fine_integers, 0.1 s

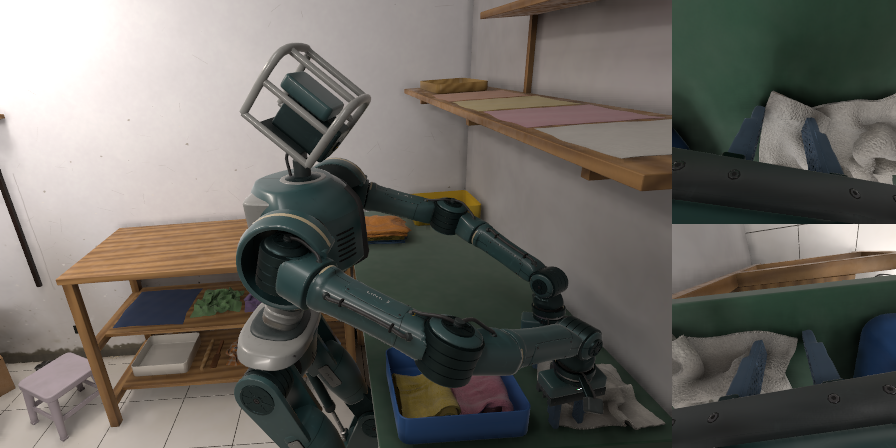R 574 -142 21, 4 9 -100, -94 -34 -7, 40. L 577 22 21, 7 -9 -99, 98 -21 8, 42. Base. Camera 305 -864 723, -22 91 -36, 98 21 -7
57443,-14154,2070,-24904,17514,231,4047,57725,2203,2094,23542,19042,-92,4153,0,0,0

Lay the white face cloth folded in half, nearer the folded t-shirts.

57446,-14140,1985,-24896,17514,235,4048,57688,2219,1906,23561,19055,-118,4144,1,-2,0
